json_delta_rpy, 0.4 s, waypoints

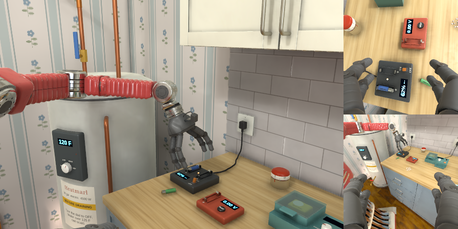R 392 -107 333, 6 91 -40, 100 -7 -3, 126, tips 18 -74 147, 18 74 147, -18 74 147, -18 -74 147. L 471 578 129, 44 -12 -89, -58 -79 -18, 111, tips 18 64 147, 18 -63 147, -18 -64 147, -18 64 147. Camera 569 -313 519, -19 95 -27, 98 19 -1

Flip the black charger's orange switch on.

{"right": {"position": {"x": 0.1, "y": -0.2, "z": 0.1}, "rotation": {"roll": 0.0, "pitch": 0.0, "yaw": -0.1}}, "left": {"position": {"x": -23.9, "y": -16.3, "z": 24.3}, "rotation": {"roll": 4.3, "pitch": -5.1, "yaw": -0.3}, "thumb": {"thumb_x": 0.0, "thumb_y": -0.5, "thumb_z": 0.0}, "index": {"index_x": 0.0, "index_y": -0.3, "index_z": -0.1}, "middle": {"middle_x": 0.0, "middle_y": -0.1, "middle_z": -0.1}, "ring": {"ring_x": 0.0, "ring_y": 0.1, "ring_z": 0.7}}}
